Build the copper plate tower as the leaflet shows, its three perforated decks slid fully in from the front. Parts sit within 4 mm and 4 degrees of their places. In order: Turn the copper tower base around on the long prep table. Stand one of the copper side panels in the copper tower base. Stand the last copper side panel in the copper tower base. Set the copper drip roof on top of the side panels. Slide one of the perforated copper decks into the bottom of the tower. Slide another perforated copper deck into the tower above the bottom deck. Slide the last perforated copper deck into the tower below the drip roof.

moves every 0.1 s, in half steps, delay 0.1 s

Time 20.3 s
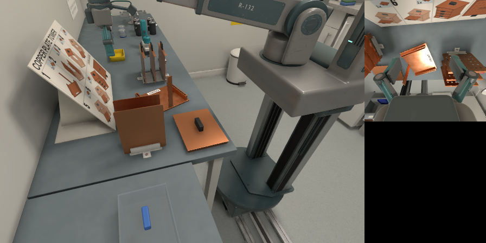C541 R442566418500600500472500596096e466514418

hold
B500502500
B500508500
B500517500
B500527500
B500535500
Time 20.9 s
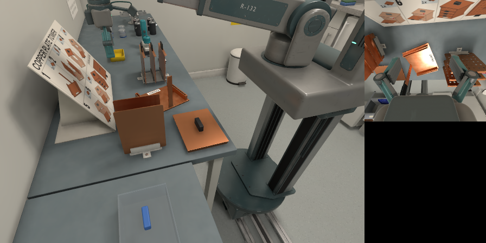C541 R443566413500600500472500596096e467514415

B500543500
B500550500
B500556501
B500561501
B500565500
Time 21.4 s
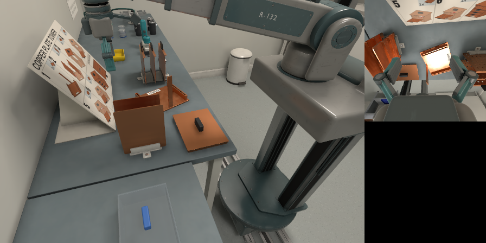C541 R450566389500600500472500596096e473514393

B500569500
B500572500
B500573501
B500573500
B501572500
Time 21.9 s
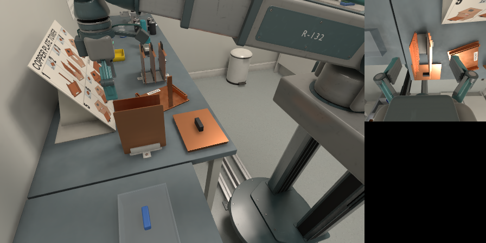C541 R461566350500600500472500596096e486514350

B501570500
B500567501
B500563501
B500558500
B500553500
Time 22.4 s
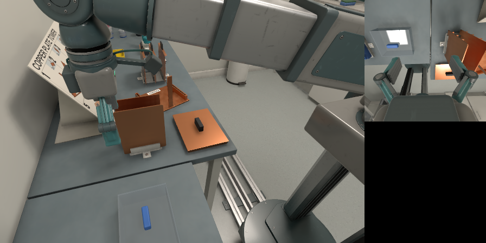C541 R471566316500600500472500596096e495514317

B500546500
B500538500
B500530500
B500522500
B500513500
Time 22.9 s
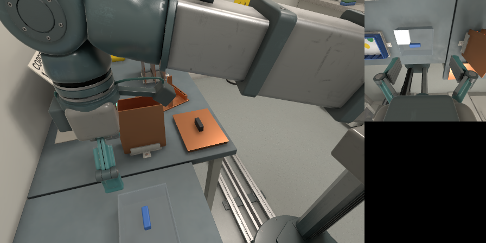C541 R476566298500600500472500596096e501514299

hold
hold
hold
hold
hold
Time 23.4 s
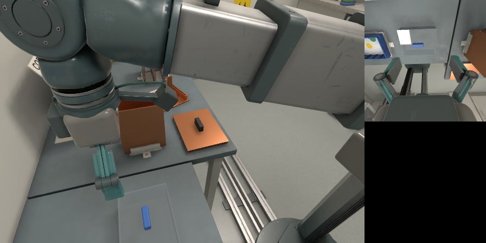C541 R477566298500600500472500596096e501514298

hold
R498500519500496500500
R494500541500492500500
R489500581500484500500
R485500614500476500500
R482500639500470500500
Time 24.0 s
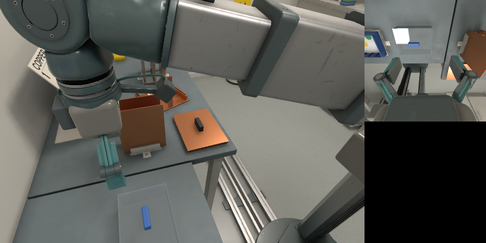C541 R475566306500600500466500594096e500514308

R481500650500468500500
R481500654500468500500
R481500654502468501500
R480502654502468501500
R481504652502466501500
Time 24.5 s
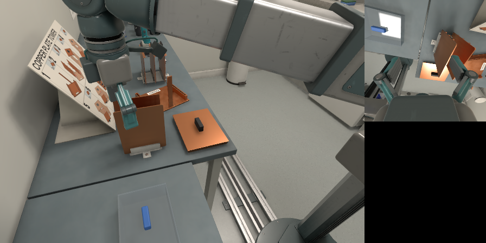C541 R471566339500600499444501583096e495514336

R481510652503466499500
R482516653503466499500
R484528649502468501500
R487544644500468500500
R490570632500468500500
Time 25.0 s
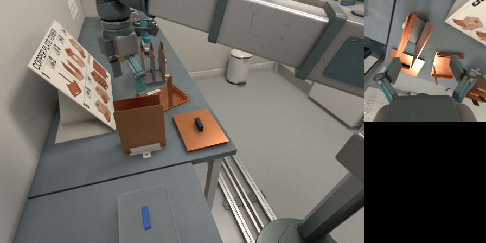C541 R467569372500600500425500566096e489517365

R493590620502470501500
R497608607502472501500
R501616598502474501500
R503614585500476500500
R506602573502480501500
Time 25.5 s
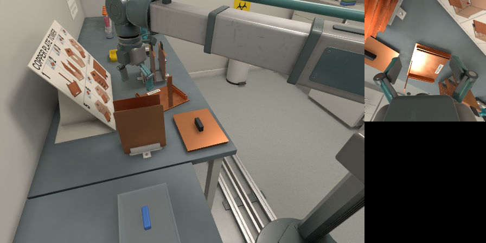C541 R466591397500600499412500548096e488537386

R504576553502484501500
R506550536502490501500
R501524518
R501510507
hold
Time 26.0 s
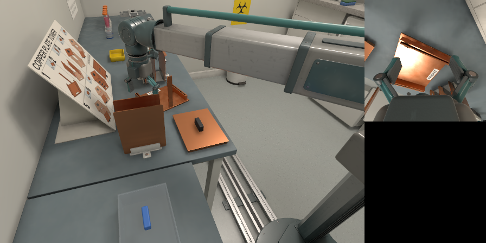C541 R467604406500600500408500540096e488546393

hold
R500516500
R500532500501498498500
R500550500
R500554500
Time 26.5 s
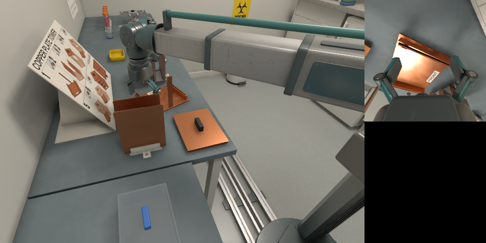C541 R467609407500600500408500539096e488550393

R500550500
R500538500
R500522500
hold
hold
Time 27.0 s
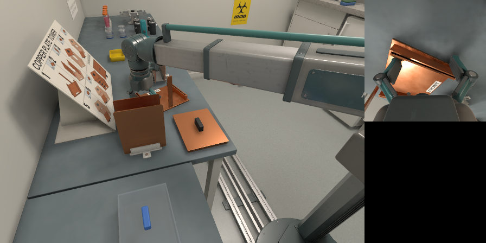C541 R467616407500600500408500539096e487557393

R500500500
hold
R500500500500502500500
R500500500500510500500
R499500502500522500500
R491500505500544500500
R482500509500564500500
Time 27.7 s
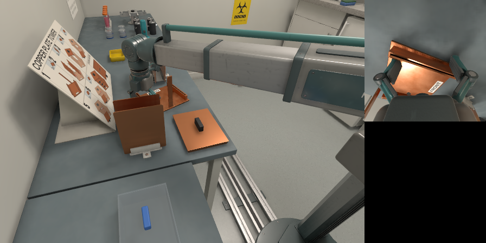C541 R467616407500600500413500550096e487557393

R468500521500578500500
R460500530499588502500
R461500541500594500500
R469500547500600500500
R485500551500600500500
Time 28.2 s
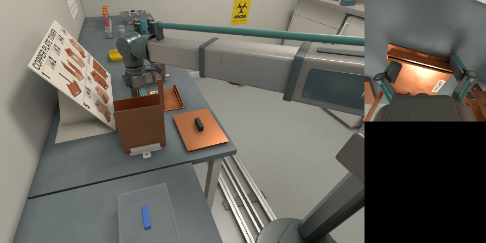C541 R460616413500600500447500585096e482557398

R495500553502598501500
R509500553503600499500
R518500552503602499500
R527502550502604501500
R538502546502602501500
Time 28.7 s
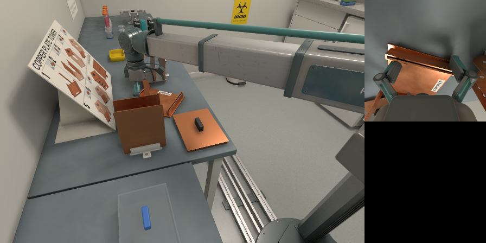C541 R461616423500600500509500600096e480557408

R550502541500602500500
R559500538498600499500
R565500530501596498500
R566500524501586498500
R552500515503568497500
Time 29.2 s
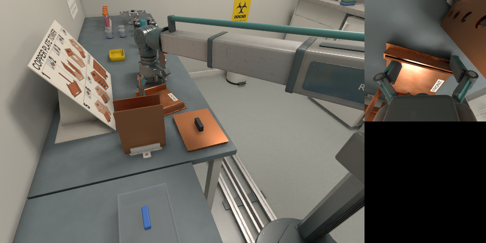C541 R473616432499600499570502571096e493557417

R537500510502548496500
R522500506500524496500
R510496502499504497500
R506474501501492498500
R500452500501488498500
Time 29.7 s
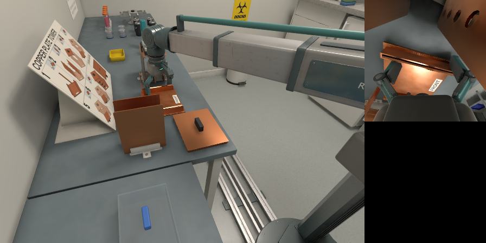C541 R478615434500600499578501563096e497556417

R498444499
R498452499500496500500
R500470500
hold
hold
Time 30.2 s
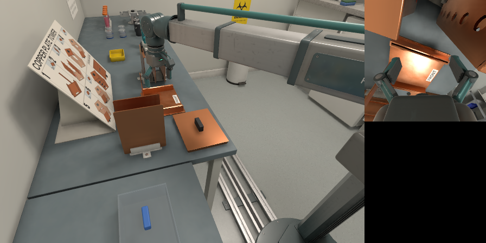C541 R478606434500600500575500566096e497548417

hold
R508490488500492500460
R517476473500480500460
R525452441500462500460
R526434415498448499460
R515424390498440499460
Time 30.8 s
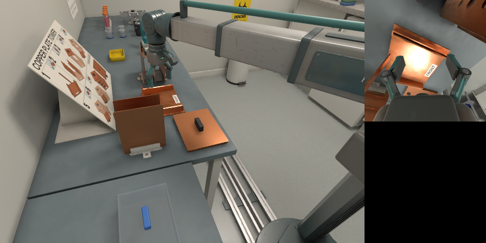C541 R481601428500600500565500576071e501542409

R499420378498438499460
R484422372498440499473
R476422370498442499500
R472424370497444501500
R470426369497444501500
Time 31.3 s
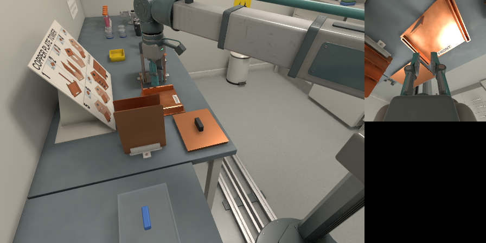C541 R480586404501600499529501596023e501530390

R470428369497444501500
R470434369497444501500
R470446378497448501500
R473466391497456501500
R481504421497468501500
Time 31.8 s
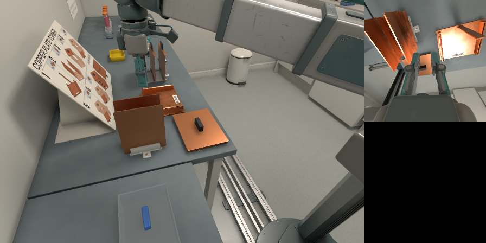C541 R474570375501600498487502599023e496517365

R490540451498480499500
R495564478
R497566492
R501554498
R501542498
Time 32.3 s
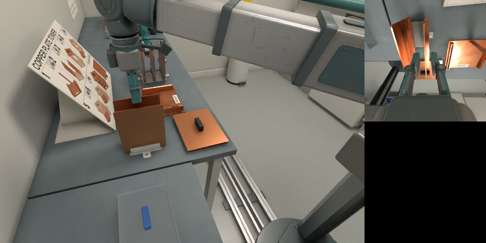C541 R471579364502600497472503596023e494525356

R500524500
R500512500
hold
hold
hold
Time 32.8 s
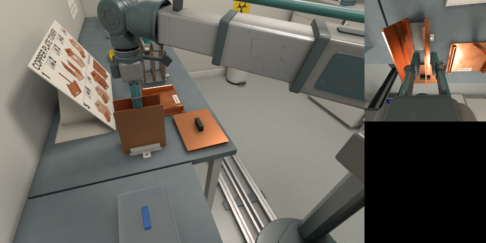C541 R471583364501600497472503596023e494528356

R500500500500500500477
hold
hold
hold
hold
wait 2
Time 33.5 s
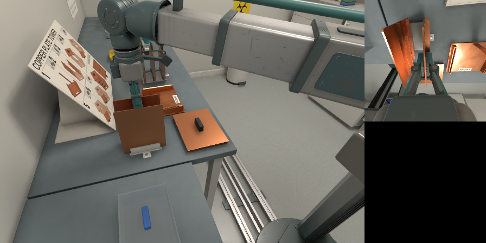C541 R472583364501600497472503596002e494528356

hold
R500498500
R500482500
R499464502
R501436507500506500500
R506420516500518500500
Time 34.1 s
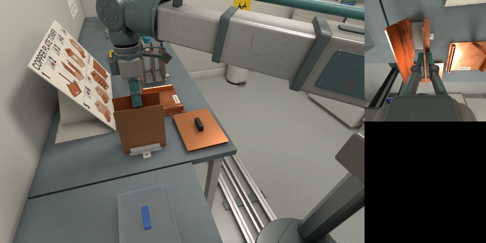C541 R471580364501600497472503596002e494526356

R514432533500542500500
R520456551501566498500
R527482565503586499500
R528496573503596499500
R529502575503602499500
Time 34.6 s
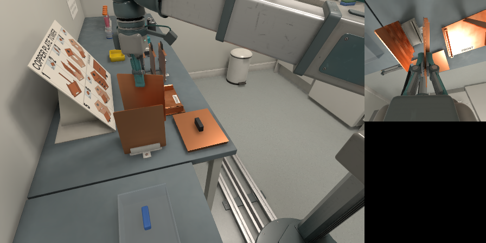C541 R476569375501600498521502598002e498516365

R527504579501602498500
R525504580501602498500
R523504583501602498500
R520502584501602498500
R518500585501602498500
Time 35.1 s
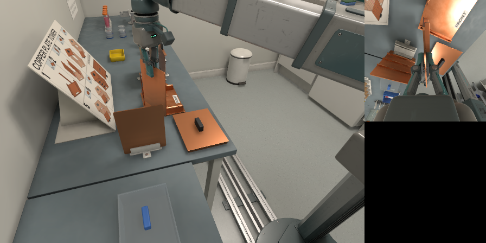C541 R481571393500600498584501555002e502518381

R515496586503602499500
R513494587503602499500
R508492587503602499500
R505492588501602498500
R501494584501602498500
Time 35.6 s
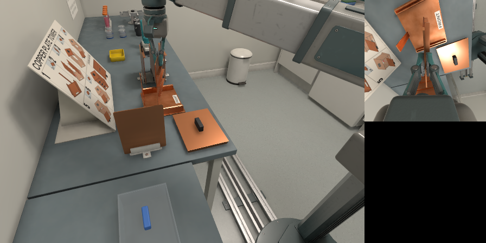C541 R483571410500600499599500488002e503517394

R495494582500602500500
R487496576502602501500
R479498570502602501500
R473502558500594500500
R471504548500582500500
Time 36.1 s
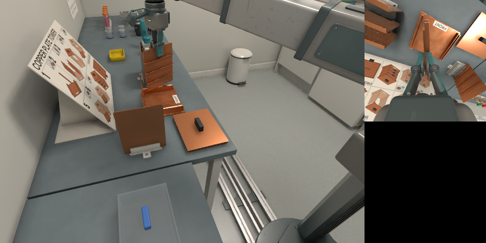C541 R480571428500600500557500418002e499517412

R476506533500562500500
R482504520502542501500
R491500509502522501500
hold
R500496500500502500500
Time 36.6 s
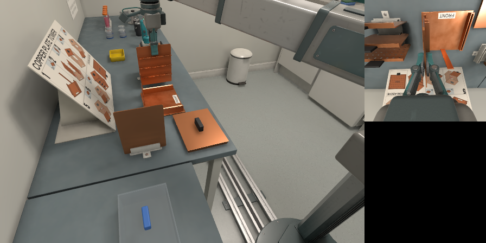C541 R476572433499600500529500404002e496518417

hold
hold
R501510498498500499500
R501526498496500498500
R500540500
R500544500
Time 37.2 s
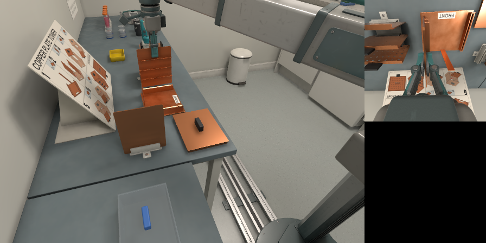C541 R476576433500600499529499404002e495522417

R502538501
R503530499
R500514500
R500504500
hold
